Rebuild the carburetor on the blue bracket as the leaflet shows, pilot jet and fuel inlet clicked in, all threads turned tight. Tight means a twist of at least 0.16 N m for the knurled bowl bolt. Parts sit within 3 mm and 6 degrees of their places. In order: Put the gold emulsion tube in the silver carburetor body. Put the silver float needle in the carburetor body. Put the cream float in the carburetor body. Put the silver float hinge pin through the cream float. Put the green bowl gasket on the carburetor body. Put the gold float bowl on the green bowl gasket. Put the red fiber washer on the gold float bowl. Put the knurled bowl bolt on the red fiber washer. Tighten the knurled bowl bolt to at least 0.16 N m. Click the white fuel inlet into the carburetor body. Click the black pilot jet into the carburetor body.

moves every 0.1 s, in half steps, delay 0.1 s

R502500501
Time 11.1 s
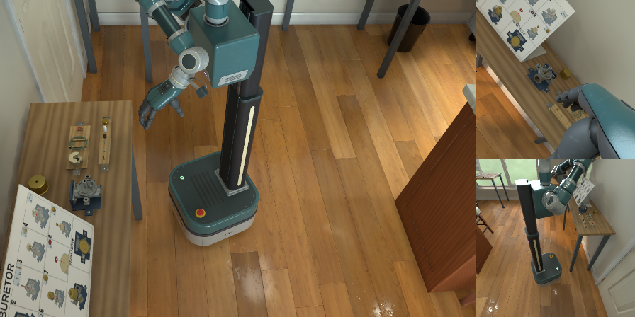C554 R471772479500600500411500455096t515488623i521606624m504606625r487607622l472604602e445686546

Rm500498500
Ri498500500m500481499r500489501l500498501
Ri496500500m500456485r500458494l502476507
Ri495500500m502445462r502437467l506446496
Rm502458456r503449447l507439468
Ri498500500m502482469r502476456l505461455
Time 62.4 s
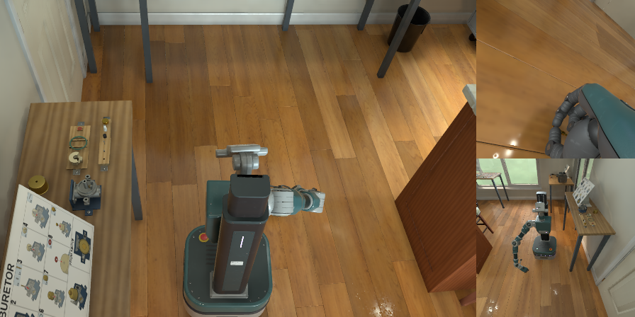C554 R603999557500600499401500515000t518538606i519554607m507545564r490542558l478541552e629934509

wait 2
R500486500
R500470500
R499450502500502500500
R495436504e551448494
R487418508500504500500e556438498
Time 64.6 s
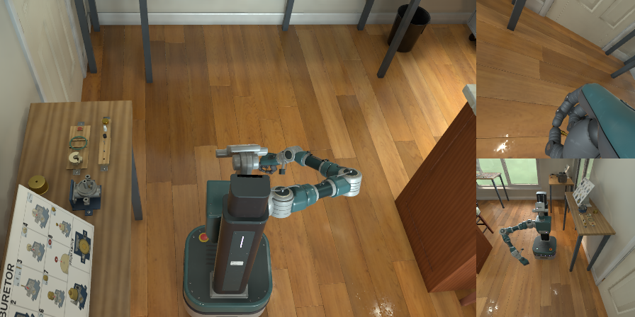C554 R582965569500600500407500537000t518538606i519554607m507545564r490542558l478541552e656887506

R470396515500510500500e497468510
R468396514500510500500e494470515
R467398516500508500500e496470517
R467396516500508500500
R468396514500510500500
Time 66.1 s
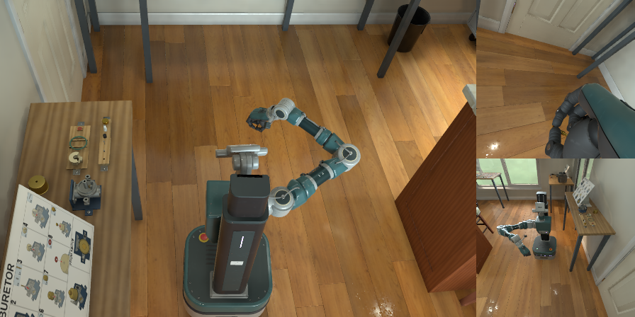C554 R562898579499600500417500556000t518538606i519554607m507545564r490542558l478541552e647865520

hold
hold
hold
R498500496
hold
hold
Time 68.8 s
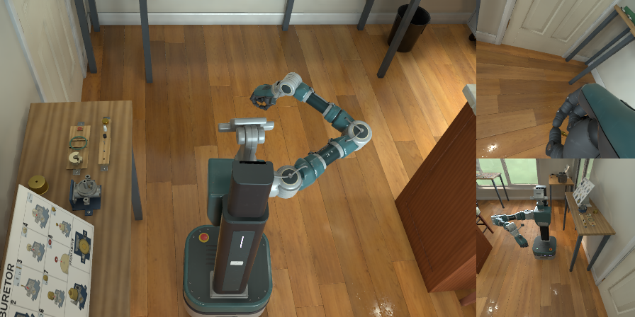C554 R562860579499600500417499556000t517538606i519554608m507545564r490542557l478541552e647828520

R498450499e500452500
R500450497e500452500
R500448497e500452500
R498452499e500452500
R498452499e500452500
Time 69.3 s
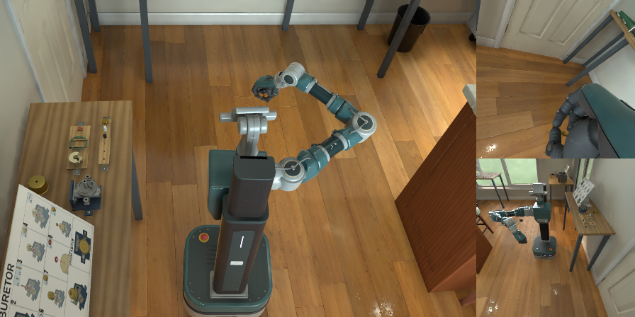C554 R562848579499600500417500556000t517538606i519554608m507545564r490542557l478541552e647818520

R498450499e500452500
R498448499e500452500
R498450499e500452500
R497450498e500452500
R498450496e500452500
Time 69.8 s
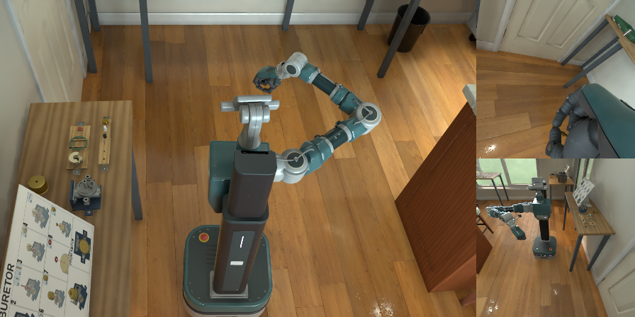C554 R562836579499600500417500556000t517538606i519554608m507545564r490542557l478541552e647805520

R498452496e501454498
R498454499e501454498
R498454499e500456500
R498450499e500454500
R500450497e500454500
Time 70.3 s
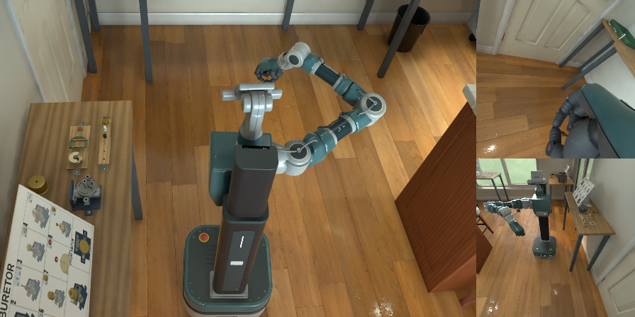C554 R562822579499600500417500556000t517538606i519554608m507545564r490542557l478541552e647791520

R498450499e500452500
R498452499e500452500
R497452498e500452500
R498450496e501452498
R498450496e501452498
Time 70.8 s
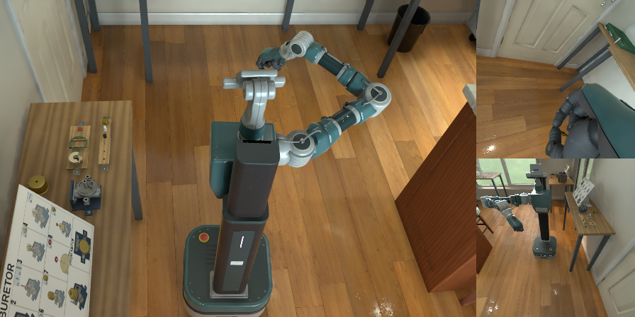C554 R562810579499600500417500556000t517538606i519554608m507545564r490542557l478541552e647778520

R498452499e501454498
R498458499i501495497e500458500
R498464499e501460498
R498472499e501466498
R498478499e501478498
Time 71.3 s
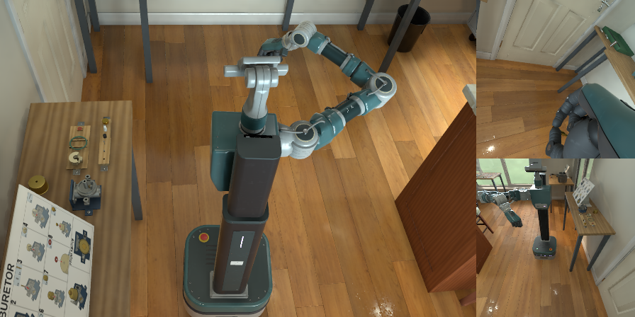C554 R562801579499600500417500556000t517538606i519553608m507545564r490542557l478541552e647769520

R498486496e500488500
hold
hold
R498498499
hold
hold
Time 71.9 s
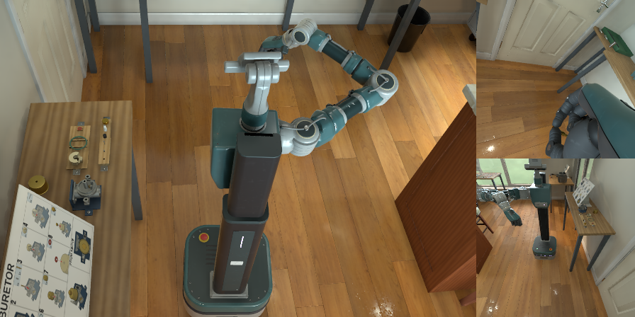C554 R562799579499600500417499556000t517538606i519553608m507545564r490542557l478541552e647766520

hold
B500500503
B500500508
B500500516
B500500523
R497498498 B500500531
B500500537
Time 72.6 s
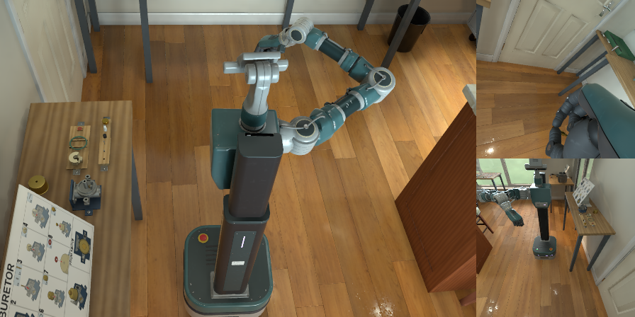C554 R557798580499600500415499553000t517538606i519553608m507545564r490542557l478541552e645765524

B500500543
B500500549
B500500555
B500500561
B500500566
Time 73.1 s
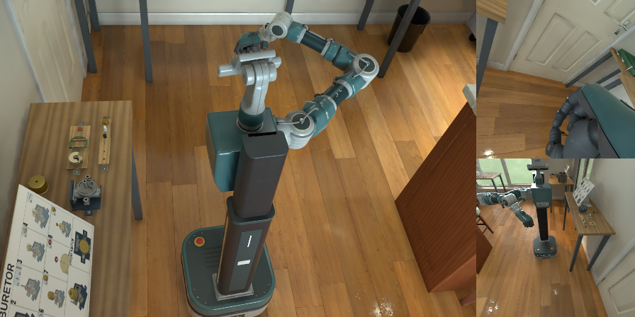C554 R537798581499600500408499538000t517538606i519553608m507545564r490542557l478541552e633765540

B500500571
B500500575
B500500579
B500500582
B500500585
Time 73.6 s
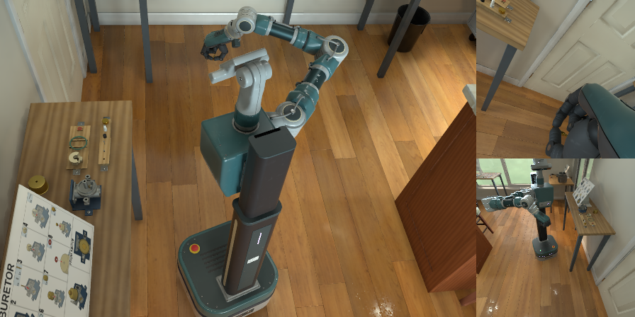C554 R502798576499600500401499511000t517538606i519553608m507545564r490542557l478541552e602765565

B500500587
B500500589
B500500590
B500500590
B500500590
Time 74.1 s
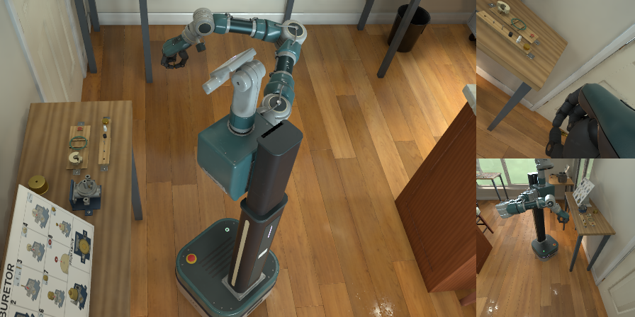C554 R470798561500600500401500483000t517538606i519553608m507545564r490542557l478541552e572765578

B500500590
B500500589
B500500588
B500500585
B500500583
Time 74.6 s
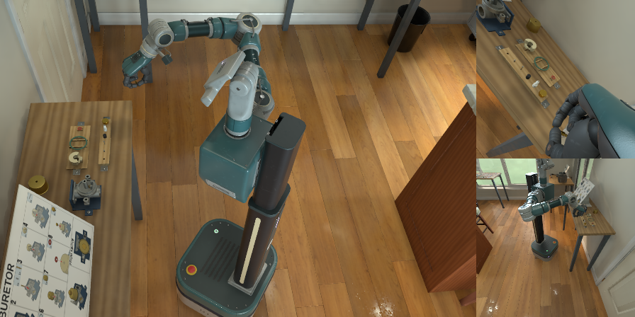C554 R437798531500600500413500450000t517538606i519553608m507545564r490542557l478541552e524765582

B500500579
B500500576
B500500571
B500500566
B500500561
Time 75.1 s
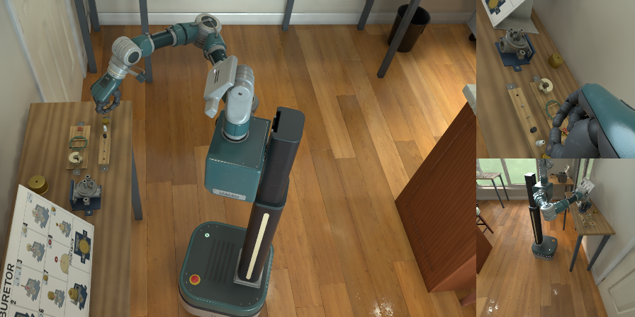C554 R422798504500600499428500431000t517538606i519553608m507545564r490542557l478541552e497765576

B500500556
B500500550
B500500544
B500500538
B500500531
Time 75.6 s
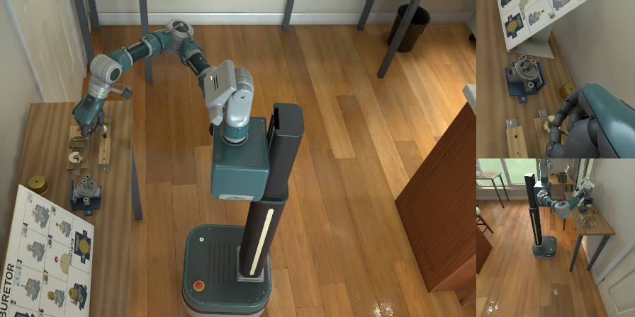C554 R414798481500600499443500418000t517538606i519553608m507545564r490542557l478541552e475765566

B500500524
B500500517
B500500510
hold
hold
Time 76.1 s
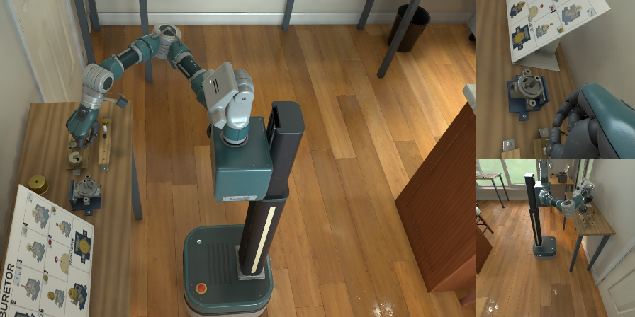C554 R413798471500600499449500414000t517538606i519553608m507545564r490542557l478541552e466765560

hold
R500498493491504496500
R499498487483510490500
R500498483475514487500
R501500481470516484500
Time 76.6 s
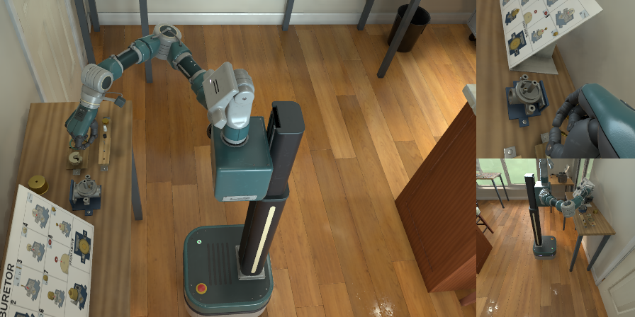C554 R412798470504600491446495416000t517538606i519553608m507545564r490542557l478541552e467766561

R499500480468516482500
R499500480468518482500
R501498478468518482500
R501500478468518482500
R501502478468516482500
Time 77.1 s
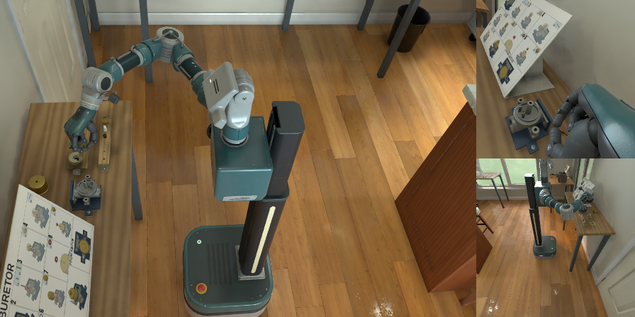C554 R412798464515592463432483429000t517538606i519553608m507545564r490542557l478541552e469772563

R502502480467516484500
R502500480467518484500e514516512
R501500478468518482500e511512508
R501500478468518482500
R501502478468518482500
